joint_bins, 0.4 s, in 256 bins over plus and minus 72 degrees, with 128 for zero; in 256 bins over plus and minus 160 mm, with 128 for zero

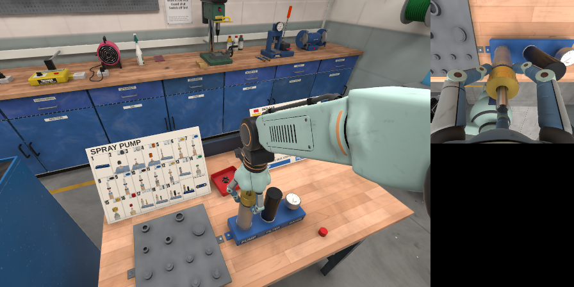R joints -17 9 106 -4 55 116, 410 125 178, 1 0 -100, -13 -99 -1, 42, tips 0 -29 147, 26 14 147, -24 15 146. Torso joints 200. Base. Camera 63 213 669, 78 2 -62, 3 -100 0

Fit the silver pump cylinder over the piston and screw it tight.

128 129 128 127 127 209 47 128 126 129 130 130 129 125 129 129 128 128 128 128
